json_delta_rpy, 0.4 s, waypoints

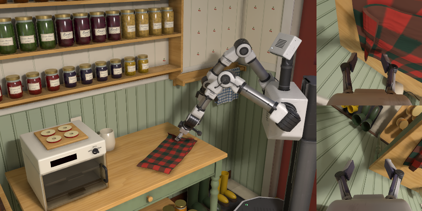R 545 -221 148, 21 -21 -96, 20 97 -16, 81. L 660 8 57, 42 -53 -74, 26 85 -46, 65. Camera 482 1867 971, 15 -92 -36, -99 -16 -1

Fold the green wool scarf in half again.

{"right": {"position": {"x": -0.5, "y": 0.0, "z": 0.4}, "rotation": {"roll": -0.1, "pitch": 0.0, "yaw": 0.0}}, "left": {"position": {"x": 6.1, "y": 0.2, "z": -0.8}, "rotation": {"roll": -2.3, "pitch": 2.1, "yaw": -0.9}, "grip": 0.94}}
